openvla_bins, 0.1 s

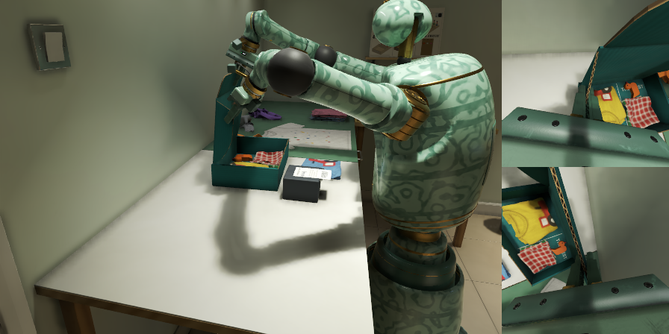R -63 -306 1206, -41 80 44, -88 -47 3, 7. L -67 -151 1056, -56 59 58, 52 -29 80, 2. Base. Camera 1266, 0 -93 -37

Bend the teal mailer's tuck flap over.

130 129 128 128 128 128 18 128 128 128 128 128 128 0 128 128 128
